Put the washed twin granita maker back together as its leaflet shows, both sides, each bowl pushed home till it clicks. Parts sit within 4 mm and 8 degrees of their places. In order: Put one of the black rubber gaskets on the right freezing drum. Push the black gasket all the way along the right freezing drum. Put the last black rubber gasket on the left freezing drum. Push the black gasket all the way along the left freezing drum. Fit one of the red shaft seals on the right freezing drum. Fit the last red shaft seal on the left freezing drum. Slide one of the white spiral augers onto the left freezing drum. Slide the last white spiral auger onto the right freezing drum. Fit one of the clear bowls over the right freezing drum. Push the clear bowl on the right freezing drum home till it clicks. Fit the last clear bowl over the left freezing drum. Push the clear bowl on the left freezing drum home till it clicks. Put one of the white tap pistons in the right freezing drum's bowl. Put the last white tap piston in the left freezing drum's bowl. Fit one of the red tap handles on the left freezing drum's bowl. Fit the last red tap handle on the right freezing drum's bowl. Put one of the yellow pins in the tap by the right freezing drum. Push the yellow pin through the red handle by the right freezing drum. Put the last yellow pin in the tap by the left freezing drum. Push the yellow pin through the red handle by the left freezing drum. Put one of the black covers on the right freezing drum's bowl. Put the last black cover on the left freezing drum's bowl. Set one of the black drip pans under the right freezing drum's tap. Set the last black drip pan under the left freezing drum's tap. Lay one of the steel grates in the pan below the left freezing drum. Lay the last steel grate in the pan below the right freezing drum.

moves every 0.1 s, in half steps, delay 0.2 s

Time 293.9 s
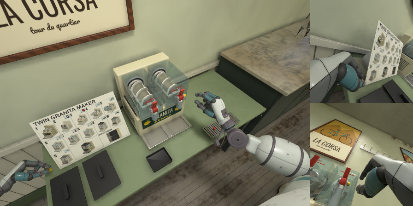C549 R553645383439522576498404527008t521538653i524579655m509554593e684653277 L355702316583550522529494404000t521452653i524431655m509445581e400658206

L514424503500502500500e486484464
Re503494504 L533416507500504500500
L558426514500504500500
L581448523501506498500
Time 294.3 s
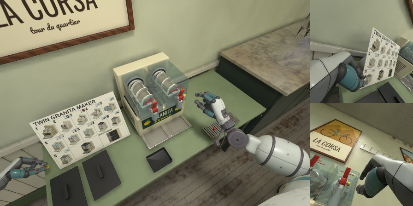C549 R553645383439522576498404527008t521538653i524579655m509554593e684653277 L357693316583551522529494404000t521452653i524431655m509445581e399656202

L595468526499508497500
L598474525501508498500
L598478525501506498500
L600484526501506498500
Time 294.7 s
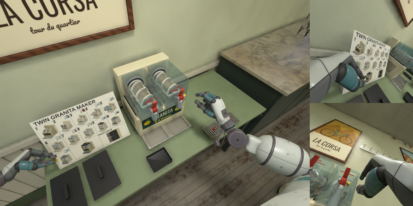C549 R553645383439522576499404527008t521538653i524579655m509554593e684652277 L372681320584551518524493403000t521452653i524431655m509445581e399657195

L601488525499508497500
L603496526500508496500e513518498
L602504527501508498500
L600514526501506498500
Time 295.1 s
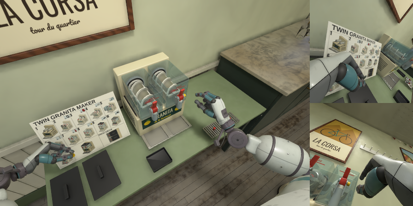C549 R553645383439522576498404527008t521538653i524579655m509554593e684652277 L394677325585551513519493402000t521452653i524431655m509445581e403661192

L598522525501506498500
L596530524499508497500t502494499
L594536525498508499500
L592542524500506500500
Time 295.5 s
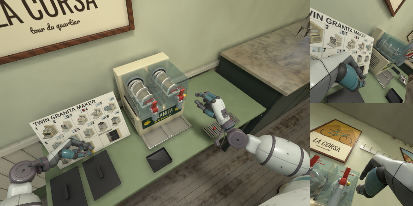C549 R553645383439522576498404527008t521538653i524579655m509554593e684653277 L418680332586550508513493401000t521452653i524431655m509445581e406666193

L590548523500506500500
L588548522501506498500
L588548522501506498500
L587550524500506500500
